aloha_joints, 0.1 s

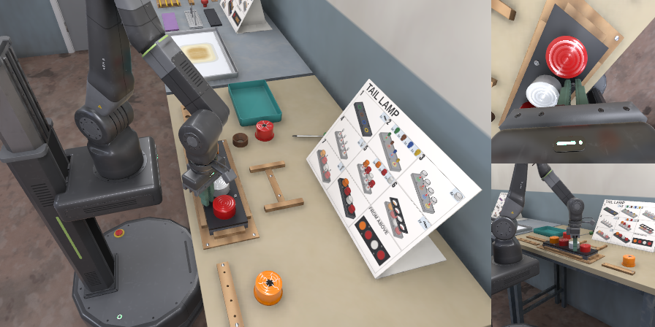R joints 38 27 112 0 42 -167, 295 -268 47, 0 0 -100, -78 -62 0, 8. Torso joints 446. Base. Camera 236 -892 760, 18 70 -69, 97 -25 0
[0.668, 0.466, 1.950, 0.000, 0.727, -2.911, 0.07, 0.446, 0.000, 0.000, 0.000]

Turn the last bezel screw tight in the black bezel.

[0.671, 0.467, 1.950, 0.001, 0.727, -2.879, 0.00, 0.446, 0.000, 0.000, 0.000]
